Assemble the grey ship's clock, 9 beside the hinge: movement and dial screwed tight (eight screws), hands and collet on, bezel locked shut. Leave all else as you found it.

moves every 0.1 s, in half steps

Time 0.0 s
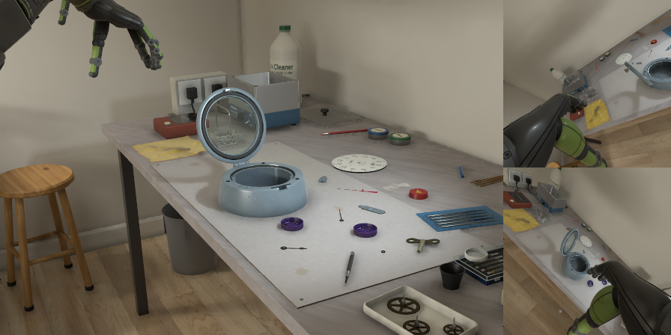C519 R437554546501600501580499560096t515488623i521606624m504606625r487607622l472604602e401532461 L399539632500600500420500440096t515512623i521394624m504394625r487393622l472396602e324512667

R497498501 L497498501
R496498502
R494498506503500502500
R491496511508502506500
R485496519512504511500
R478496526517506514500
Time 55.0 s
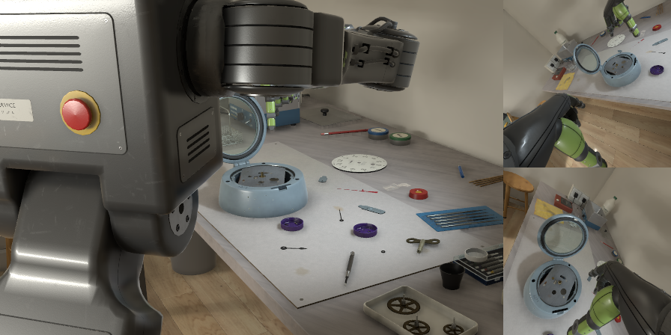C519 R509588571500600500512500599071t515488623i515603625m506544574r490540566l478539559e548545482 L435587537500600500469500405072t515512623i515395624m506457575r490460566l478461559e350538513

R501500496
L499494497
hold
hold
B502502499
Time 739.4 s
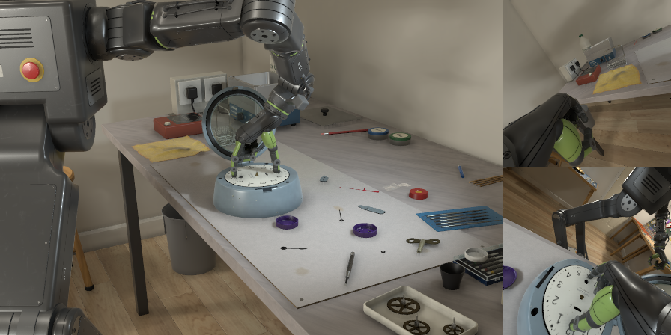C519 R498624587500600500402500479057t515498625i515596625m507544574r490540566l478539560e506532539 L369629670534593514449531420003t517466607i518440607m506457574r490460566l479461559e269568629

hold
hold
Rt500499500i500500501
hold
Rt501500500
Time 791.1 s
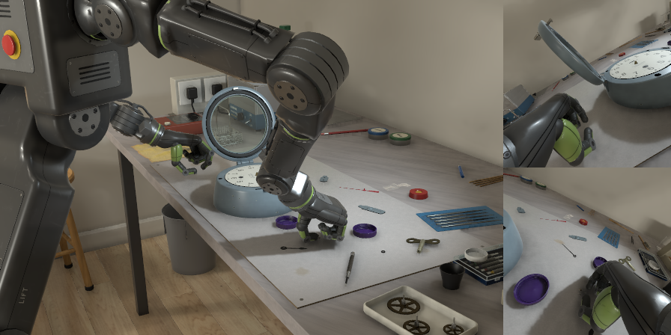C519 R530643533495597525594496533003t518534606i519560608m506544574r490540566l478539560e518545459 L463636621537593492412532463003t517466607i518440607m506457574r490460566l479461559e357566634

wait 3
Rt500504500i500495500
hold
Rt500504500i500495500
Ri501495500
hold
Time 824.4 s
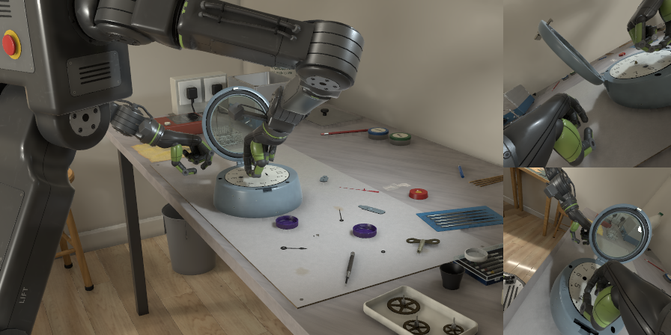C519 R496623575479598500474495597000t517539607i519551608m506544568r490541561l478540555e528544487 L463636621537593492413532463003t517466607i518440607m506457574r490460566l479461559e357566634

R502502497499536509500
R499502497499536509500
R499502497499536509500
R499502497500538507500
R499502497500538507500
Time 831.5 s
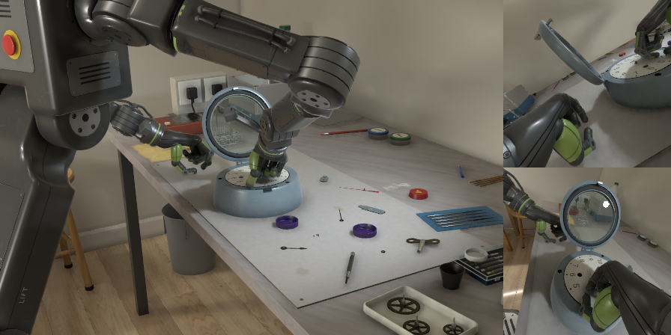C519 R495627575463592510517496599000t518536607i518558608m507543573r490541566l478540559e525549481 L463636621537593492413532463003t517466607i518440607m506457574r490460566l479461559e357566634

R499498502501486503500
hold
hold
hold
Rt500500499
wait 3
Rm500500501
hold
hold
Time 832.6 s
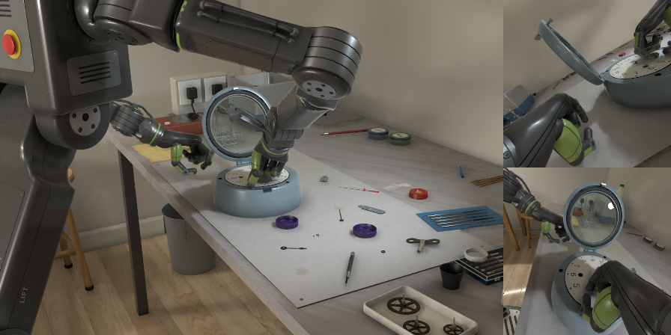C519 R495627575462592508513497599000t517536606i518557608m506543574r490541566l478540559e527546484 L463636621537593492413532463003t517466607i518440607m506457574r490460566l479461559e357566633

Ri500498499m499500500
Rm500500498r500500499l501500499
Rm500501500r500499500l501500500
Rm500500499r500500499
Rt500501500m500500499l500500499
Rr500500499
Rm500500499r500500499
Rt500502500m500500502r500500502l500499502
Rt500501500m500500501r500500501l500500501
Ri500499500m499500500r499500500
Rt500499500i500501500m500500501r500500501l500500501
Rt500501500i500499500m500501500r499500500l501500500
Rt500501500i500500501m500500501r500500501l500500501
Rm500500501
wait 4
R496500499
hold
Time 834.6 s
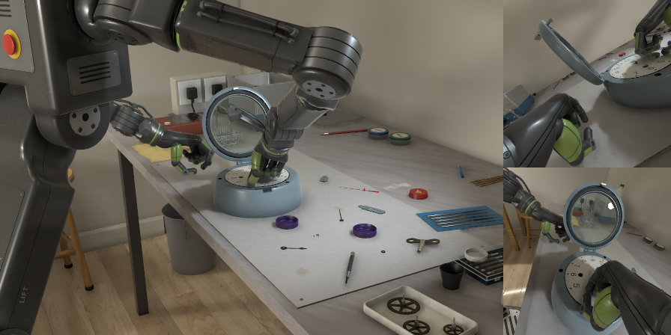C519 R495627575462592508513497599000t518538606i519556608m506543574r490540566l478539560e527546484 L463636621537593492413532463003t517466607i518440607m506457574r490460566l479461559e357566633

R498498499
hold
hold
hold
hold
hold
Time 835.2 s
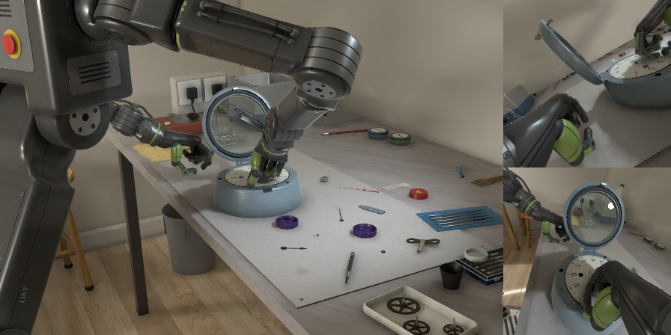C519 R495627575462592508513497599000t518538606i519556608m506543574r490540566l478539560e527546484 L463636621537593492413532463003t517466607i518440607m506457574r490460566l479461559e357566633

hold
hold
hold
hold
hold
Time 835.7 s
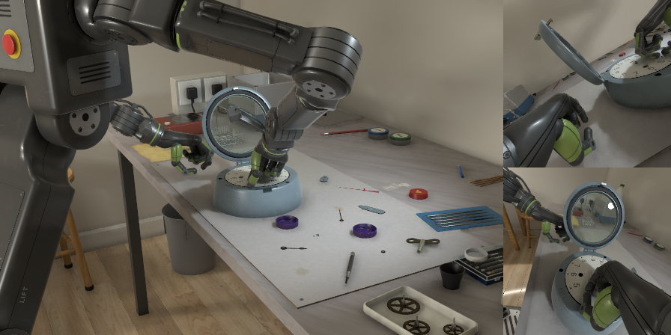C519 R495627575462592508513497599000t518538606i519556608m506543574r490540566l478539560e527546484 L463636621537593492413532463003t517466607i518440607m506457574r490460566l479461559e357566633

hold
hold
hold
R497496501
hold
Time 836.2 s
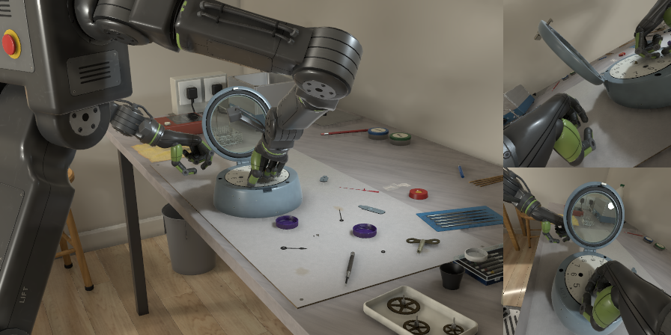C519 R495627575462592508513497599000t518538606i519556608m506543574r490540566l478539560e527546484 L463636621537593492413532463003t517466607i518440607m506457574r490460566l479461559e357566633

hold
R498498499
hold
hold
Rt500504500i501495499
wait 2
Rt500500499i500499499m500500499r500500499l501500499
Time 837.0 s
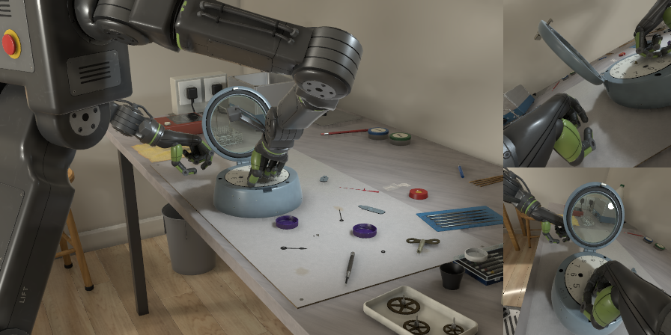C519 R495627575462592508513497599000t518541606i519553608m506543574r490540566l478539560e527546484 L463636621537593492413532463003t517466607i518440607m506457574r490460566l479461559e357566633

Rt500500499i500498499m500500498r500500498l501500498
Rm500500498
Rm500500498r500500498
Rl500500499
hold
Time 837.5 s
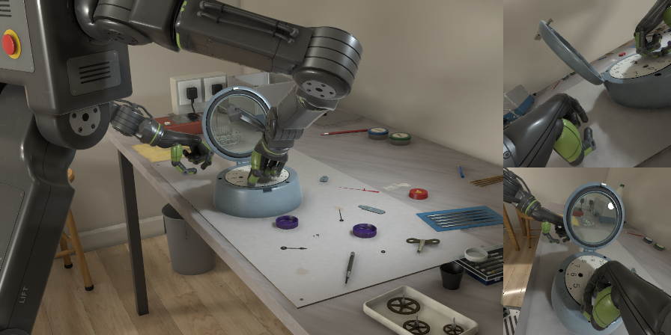C519 R495627575462592508513497599000t517540606i519552608m507543572r490540564l479539557e527546484 L463636621537593492413532463003t517466607i518440607m506457574r490460566l479461559e357566633

Ri500500499
Rt500499500i499502500m500500501r500500501l500500501
Rt500497500i499504500m500500502r500500502l500500502
Ri499504500r500500502
Rm500500502
Rr500500501
Ri500501500
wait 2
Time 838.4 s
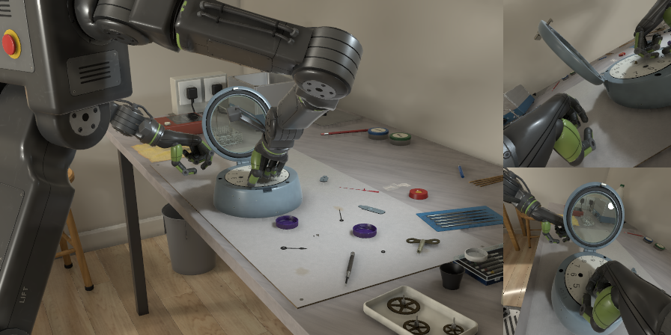C519 R495627575462592508513497599000t517537606i519557608m507543575r490540566l479539559e527546484 L463636621537593492413532463003t517466607i518440607m506457574r490460566l479461559e357566633

R496498499501490498500
R496498499501482496500
R496498502501484496500
R497498501501490498500e506488516
R498498499500494500500
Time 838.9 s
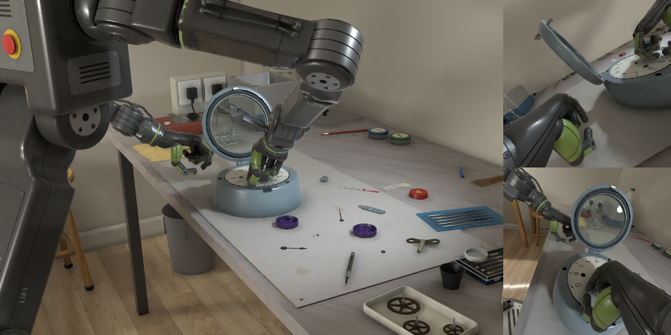C519 R495627575463593505502496600000t517537606i519557608m507543575r490540566l479539559e529543487 L463636621537593492413532463003t517466607i518440607m506457574r490460566l479461559e357566634

hold
hold
hold
hold
hold
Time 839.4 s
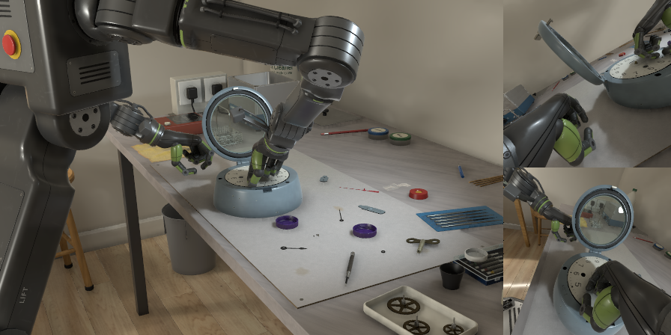C519 R495627575463593504501496600000t517537606i519557608m507543575r490540566l479539559e529543488 L463636621537593492413532463003t517466607i518440607m506457574r490460566l479461559e357566634

hold
R496498499
hold
hold
R497498498
hold
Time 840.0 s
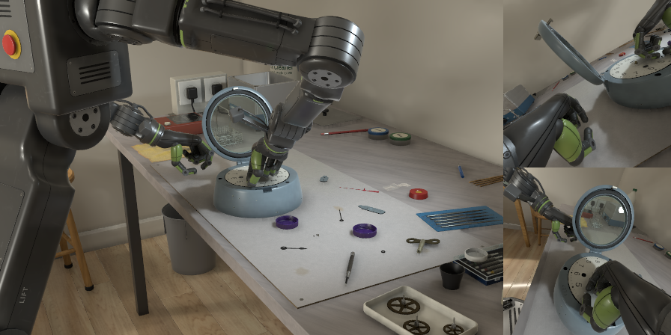C519 R494627575463593504501496600000t517537606i519557608m507543575r490540566l479539559e529543488 L463636621537593492413532463003t517466607i518440607m506457574r490460566l479461559e357566634

hold
hold
Rt500504500i500495500
hold
Ri500495500
Rt500503501i500497500
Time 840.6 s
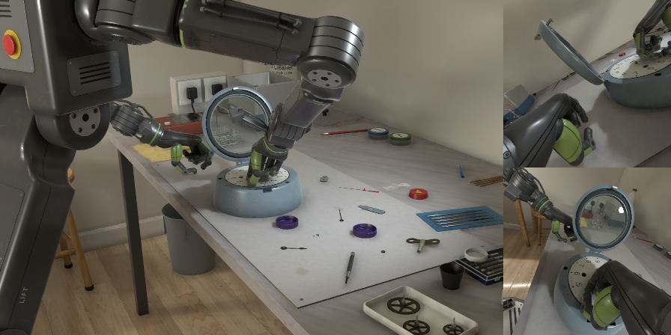C519 R494627575463593504501496600000t517540606i519553608m507543575r490540566l479539559e529543488 L463636621537593492413532463003t517466607i518440607m506457574r490460566l479461559e357566634

Rt500499500i500499499
Rm500500498r500500499l500500499
R497500501t500500499i500498498r500500498
hold
Ri500498500m500500499l501500499
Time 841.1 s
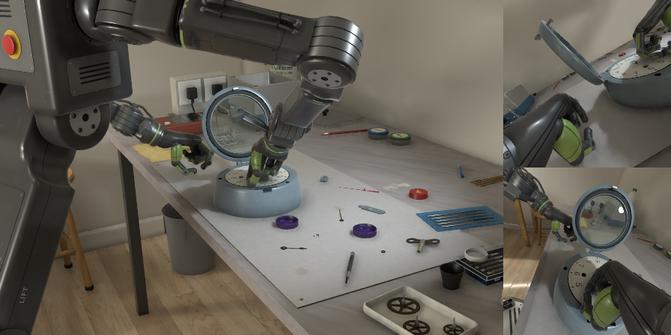C519 R494628575463593504501496600000t517540606i519552607m507543573r490540564l478539558e529543488 L463636621537593492413532463003t517466607i518440607m506457574r490460566l479461559e357566634

hold
hold
hold
R498496499
R498492499
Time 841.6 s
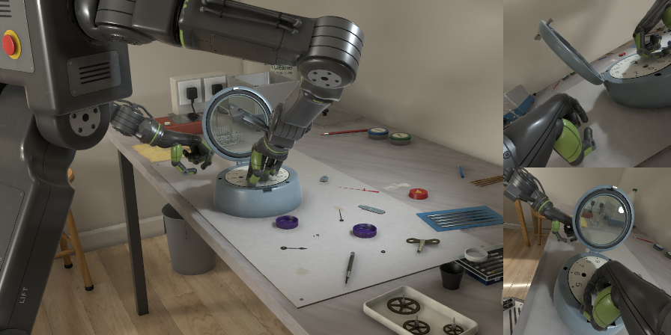C519 R494627575463593504501496600000t517539606i519552608m507543572r490540564l479539558e529543488 L463636621537593492413532463003t517466607i518440607m506457574r490460566l479461559e357566634

R498488499
R497490501
R497494501
hold
R498496499r500501499
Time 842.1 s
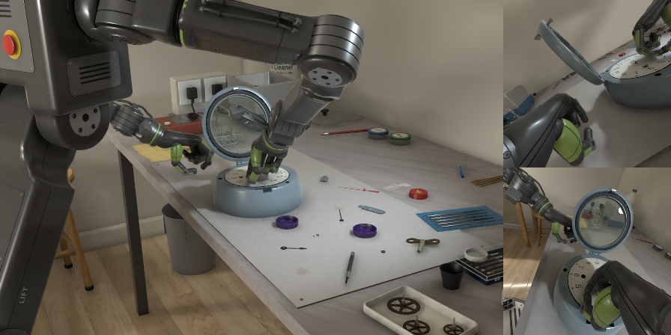C519 R494626575463593504501496600000t517539606i519552608m507543572r490540564l479539558e529542488 L463636621537593492413532463003t517466607i518440607m506457574r490460566l479461559e357566634

hold
hold
hold
hold
hold
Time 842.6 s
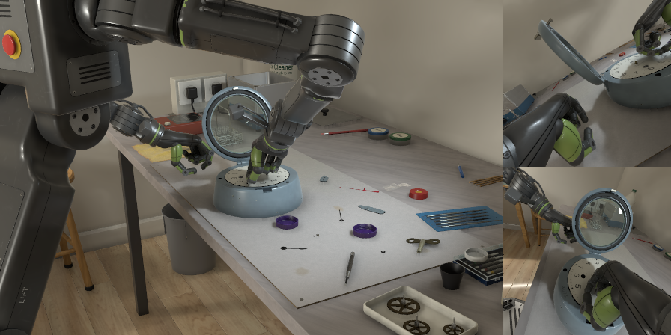C519 R494626575463593504501496600000t517539606i519552608m507543572r490541563l479539558e529542487 L463636621537593492413532463003t517466607i518440607m506457574r490460566l479461559e357566634

hold
hold
hold
hold
hold
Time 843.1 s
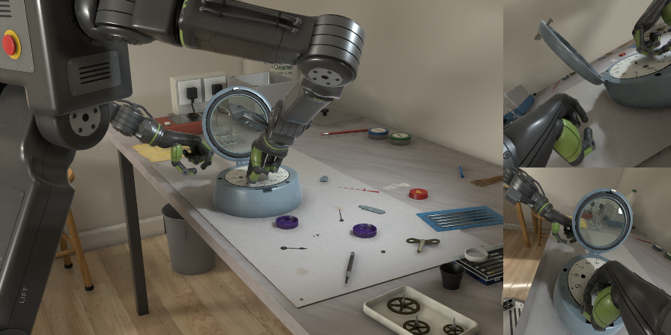C519 R494626575463593504501496600000t517539606i519552608m507543572r490541563l479539558e529542487 L463636621537593492413532463003t517466607i518440607m506457574r490460566l479461559e357566634

hold
hold
hold
R497498498500512500500
R495498497499522497500e489524473
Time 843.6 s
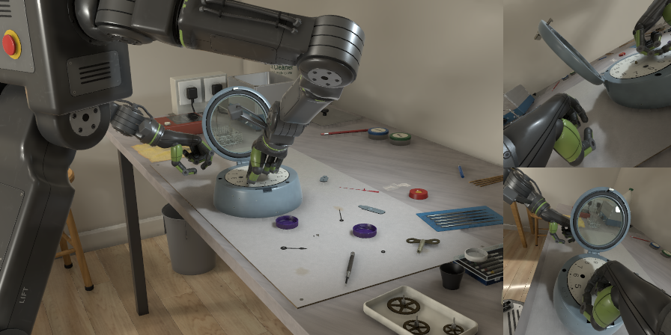C519 R494626575463593506506496600000t517539606i519552608m507543572r490541563l479539558e529542487 L463636621537593492412532463003t517466607i518440607m506457574r490460566l479461559e357566634

R495498497499526497500
R498498496499530497500
R498498499501530498500
R498498499499530497500
R498498499499530497500
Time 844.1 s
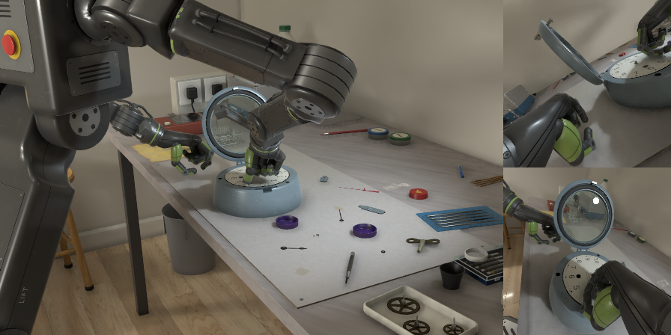C519 R494626574468594514533497594000t517539606i519552608m507543572r490541563l479539558e524552478 L463636621537593492412532463003t517466607i518440607m506457574r490460566l479461559e357566634

R498498499501530498500
R498498499501520498500
hold
hold
hold
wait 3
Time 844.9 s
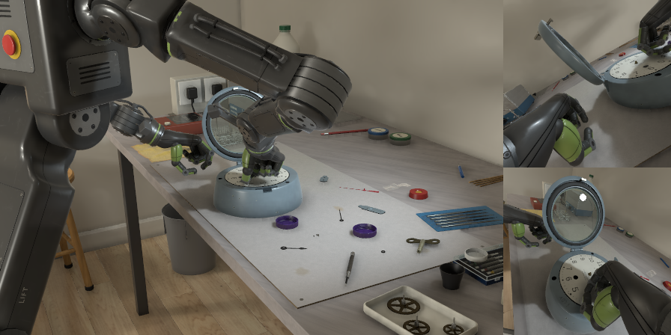C519 R495626575471594518544496590000t517539606i519552608m507543572r490541563l479539558e521555476 L463636621537593492413532463003t517466607i518440607m506457574r490460566l479461559e357566634

R497498498500512500500
R497498498500522500500
R497498498500526500500
R498498499500526500500
R498498499500526500500
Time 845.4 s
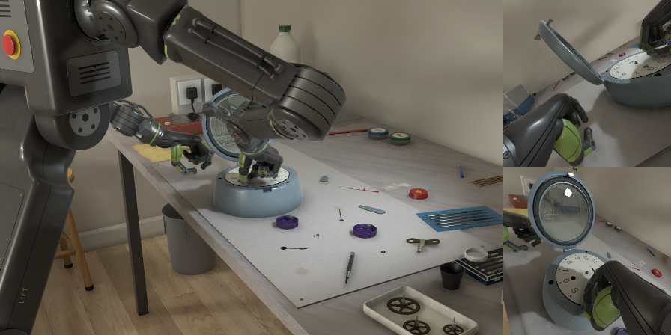C519 R494626574474594523559496581000t517539606i519552608m507543572r490541563l479539558e519560475 L463636621537593492413532463003t517466607i518440607m506457574r490460566l479461559e357566634

R498498499500526500500
R498498499501516498500
hold
hold
hold
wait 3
